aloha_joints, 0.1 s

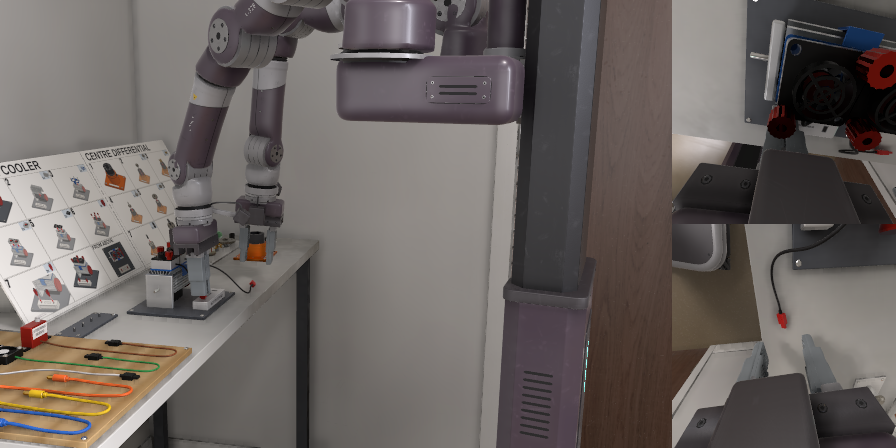R joints 1 90 -12 97 -78 1 -32, 463 -197 822, 9 -2 -100, 94 34 8, 44. L joints -24 84 24 41 4 33 32, 471 -1 803, -6 -1 -100, 20 -98 0, 6. Torso joints 887. Base. Camera -232 1018 1159, 38 -90 -19, -92 -39 1
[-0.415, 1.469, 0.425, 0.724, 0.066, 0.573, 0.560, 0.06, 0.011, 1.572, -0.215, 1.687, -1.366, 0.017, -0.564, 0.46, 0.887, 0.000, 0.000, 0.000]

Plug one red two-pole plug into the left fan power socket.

[-0.415, 1.504, 0.413, 0.701, 0.065, 0.567, 0.563, 0.00, 0.011, 1.571, -0.215, 1.685, -1.308, 0.018, -0.622, 0.46, 0.886, 0.000, 0.000, 0.000]
